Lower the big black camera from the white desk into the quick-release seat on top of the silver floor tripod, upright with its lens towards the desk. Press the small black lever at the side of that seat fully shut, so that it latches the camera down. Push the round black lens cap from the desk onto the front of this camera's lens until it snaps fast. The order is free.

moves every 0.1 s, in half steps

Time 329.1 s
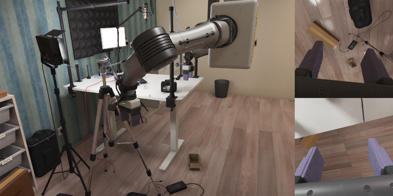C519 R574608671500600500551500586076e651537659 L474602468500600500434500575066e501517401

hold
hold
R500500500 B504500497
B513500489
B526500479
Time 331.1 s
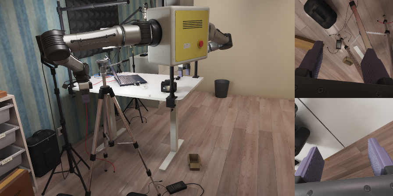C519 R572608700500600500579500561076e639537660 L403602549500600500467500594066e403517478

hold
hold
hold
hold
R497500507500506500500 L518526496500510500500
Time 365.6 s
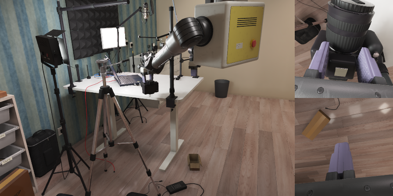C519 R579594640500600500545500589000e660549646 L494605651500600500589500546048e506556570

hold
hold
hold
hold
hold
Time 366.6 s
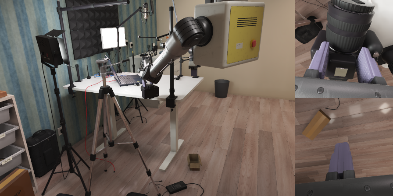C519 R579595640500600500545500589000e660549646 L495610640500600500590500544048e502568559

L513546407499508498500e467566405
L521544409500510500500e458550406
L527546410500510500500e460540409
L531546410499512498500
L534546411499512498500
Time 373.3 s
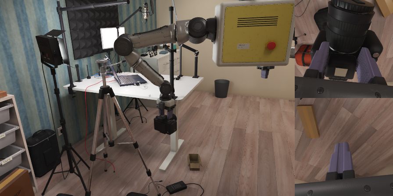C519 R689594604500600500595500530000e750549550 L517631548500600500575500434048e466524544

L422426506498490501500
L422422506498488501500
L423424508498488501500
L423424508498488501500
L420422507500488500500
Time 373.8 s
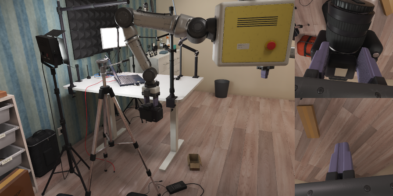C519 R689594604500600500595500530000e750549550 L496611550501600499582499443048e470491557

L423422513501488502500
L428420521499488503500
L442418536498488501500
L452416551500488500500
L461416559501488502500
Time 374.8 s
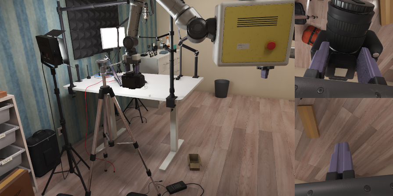C519 R689594604500600500595500530000e750549550 L472568576500600499593499464048e498447565

L471416563501490502500e557462519
L472412562500492500500e529464475
L475408558500494500500e502468431
L476406553501494502500e489476418
L480404550e489484425
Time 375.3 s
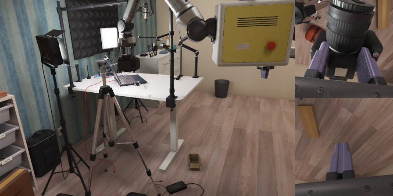C519 R689595604500600500595500530000e750549550 L465544592500600499596500471048e505438556

L481404549e490490443
L481404549e494494459
L483406548e491500470
L485416544e483506473
L489432535e479512478
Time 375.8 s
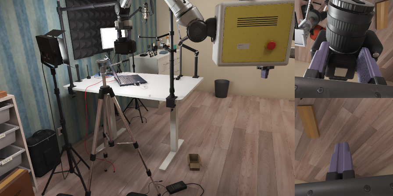C519 R689594604500600500595500530000e750549550 L461522603500600499596500471048e502437545

L494462520e484510486
hold
L500496500
hold
L496496500
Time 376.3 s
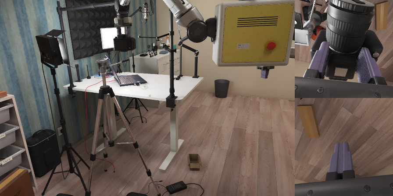C519 R689594604500600500595500530000e750549550 L461518606500600500596500471048e500438543

L474498500e473520491
L450500498e448542481
L428502498e441554485
L416504498
L412504498
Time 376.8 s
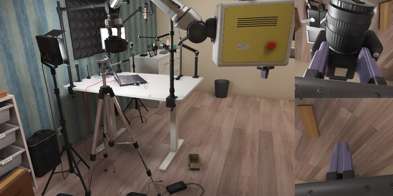C519 R689595604500600500595500530000e750549550 L446519605500600500596500471048e489448540

L411504497
L414504497
L421506497
L443516500
L468528498
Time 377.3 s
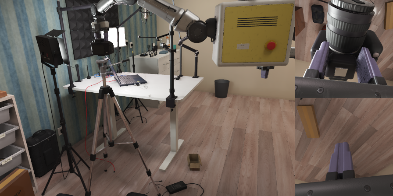C519 R689594604500600500595500530000e750549550 L426523604500600500596500471048e480461545

L487530498
L496522500
L499508503
hold
hold
hold
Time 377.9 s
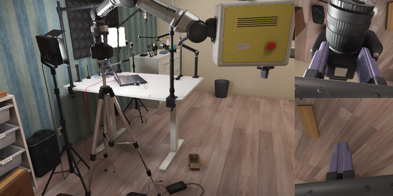C519 R689594604500600500595500530000e750549550 L424529604500600500596500471048e478464546

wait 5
L497498499
L497502499
L497504499
L497504499
hold
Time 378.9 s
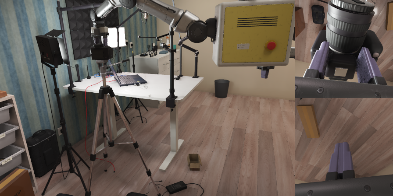C519 R689594604500600500595500530000e750549550 L424530604500600500596500471048e478465546

hold
hold
L500498500
L500500500
L500502500
L500504500
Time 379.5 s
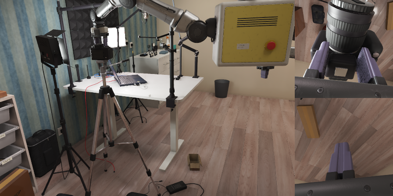C519 R689594604500600500595500530000e750549550 L424530604500600500596500471048e478465546

hold
hold
L500496500
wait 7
L500500500500500500514
hold
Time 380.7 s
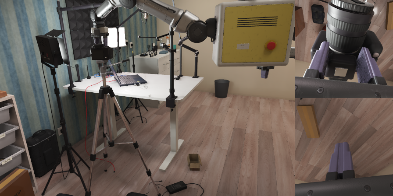C519 R689594604500600500595500530000e750549550 L424531604500600500596500471048e478465546

hold
L500500500
hold
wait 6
L500502500
hold
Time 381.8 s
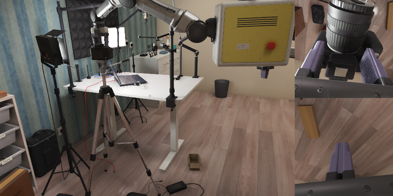C519 R689594604500600500595500530000e750549550 L424531604500600500596500471062e478465546

hold
L502496499
L500480500
L502460499500498500508
L513446494501494502500
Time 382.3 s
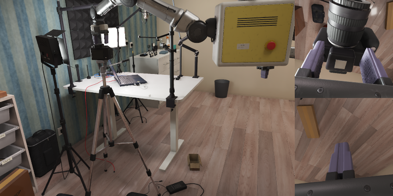C519 R689594604500600500595500530000e750549550 L424525604500600500596500472062e479463546

L529442489501490502532
L552460482500486500500
L569484474501480497500
L567496472501480497500
L555498478500484500500
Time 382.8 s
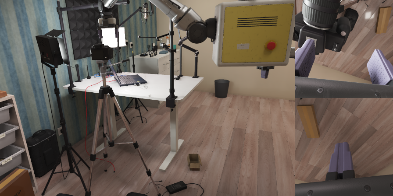C519 R689595604500600500595500530000e750549550 L439518598500600500599500487094e487450537

L530498488500490500500
hold
hold
hold
B500501500
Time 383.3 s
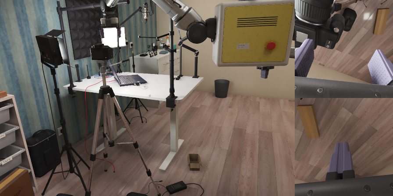C519 R689594604500600500595500530000e750549550 L441518597500600501600500490094e489447535

B502507500
B506518501
B510530502
B513542502
B516551502
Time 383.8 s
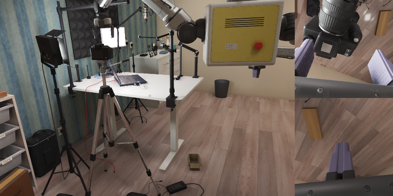C519 R675594611500600500595500531000e739549556 L427518603500600501600500491094e478447540

B518557502
B518559503
B519559503
B518555503
B516549502
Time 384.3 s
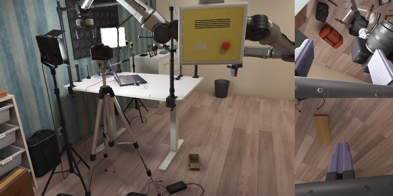C519 R644594627500600500595500532000e709549573 L397518617500600501600500492094e448447554

B513540502
B509529501
B505516501
hold
hold
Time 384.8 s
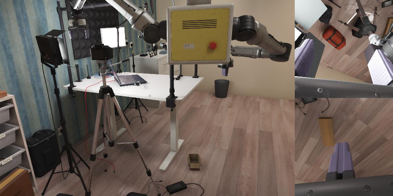C519 R633594632500600500595500532000e696549580 L386518621500600501600500492094e435447559

hold
hold
hold
hold
hold
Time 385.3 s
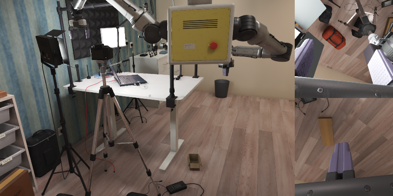C519 R634594632500600500595500532000e697549579 L387518621500600501600500492094e436447559

hold
hold
L509506506490498499500
L519514512479498501500
L525520517472496501500
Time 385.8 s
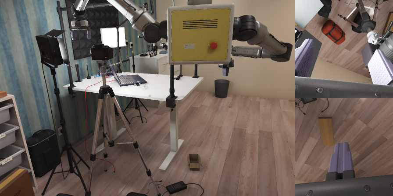C519 R634594632500600500595500532000e696549579 L389520622500600491600500493094e436447564

L528520518467496499500
L530522519467496499500
L530522519467496499500e506514567
L529524517465496501500e499524559
L530526514465496501500
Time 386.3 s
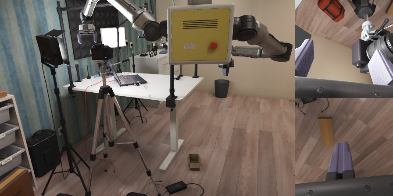C519 R634595632500600500595500532000e696549580 L397525627501593463600498497094e438450582

L528528511467496499500
L527530509466494498500
L526532507464494499500
L528532506465496501500
L528532506467496499500
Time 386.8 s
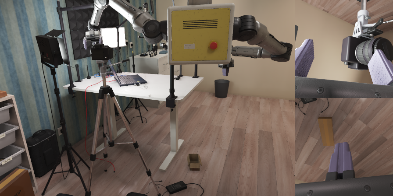C519 R634594632500600500595500532000e696549580 L405534629504573432600498503094e441458600

L528532506467496499500
L526536505467496499500
L525538503467496499500
L523540500467496499500
L522540498467496499500
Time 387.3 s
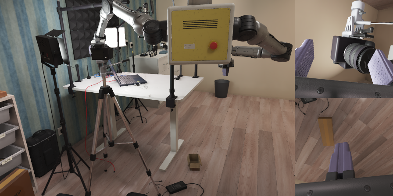C519 R634594632500600500595500532000e696549580 L412544630507548413600499508094e445471616

L521536499469496500500
L518528498477496500500
L509514499488498500500
L502504499
hold
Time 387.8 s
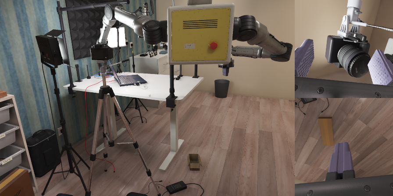C519 R634594632500600500595500532000e696549580 L415549630509535407600500510094e447480623

hold
L503508482
L503514463
L502518450500496500500e489484483
L502518450503492501500e486486481
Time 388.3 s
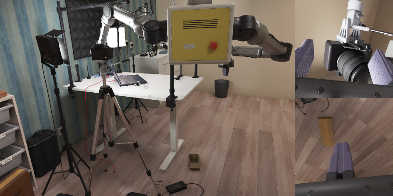C519 R634594632500600500595500532000e696549579 L415552622511536407599500512094e445477620

L495512461506482501500e477494474
L487504475508470502500e469502470
L482500483511466503500
L481500484512466504500
L481502481518470506500
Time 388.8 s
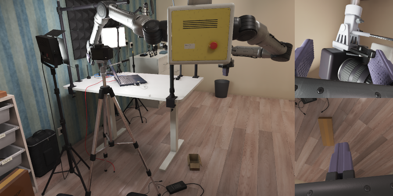C519 R634594632500600500595500532000e696549579 L412554615534545417592500538094e437476612

L482502478521474508500
L484502477521472511500
L488502477516470511500
L492500476514468510500
L498500478510468508500
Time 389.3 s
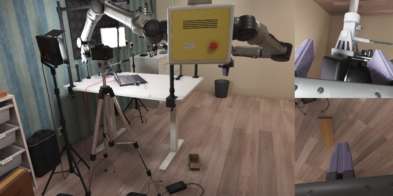C519 R634594632500600500595500532000e696549579 L409554609550561438578500563094e432471600

L503500479507466507500
L505500481506464506500e497484476
L507500484505464504500
L510500489502466503500
L514500492501466502500
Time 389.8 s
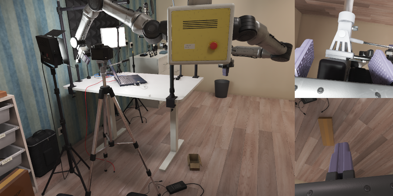C519 R634594632500600500595500532000e696549580 L410554606563566458556500583094e430467592

L513500494500464500500
L511500495499468498500
L510500496500476500500
L506500499500486500500
hold
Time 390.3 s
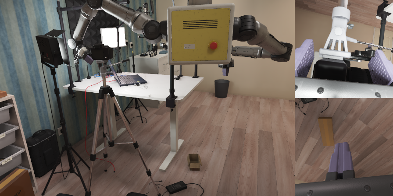C519 R634594632500600500595500532000e696549579 L413554604571566475533500594094e430465588

hold
L500500500500500500460
L500500500500500500460
L500500500500500500460
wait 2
L499500498500502500460
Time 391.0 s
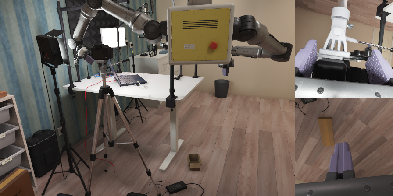C519 R634594632500600500595500532000e696549580 L413554604571566476533500594082e429465588

L500500500498502501460
L502500499498500501460
L501500497497500499460
L501500497496502500500
hold
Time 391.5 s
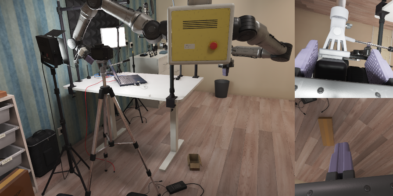C519 R634594632500600500595500532000e696549580 L413554605572565476532498595081e429465588

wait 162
L501500497497502502513
hold
hold
hold
hold
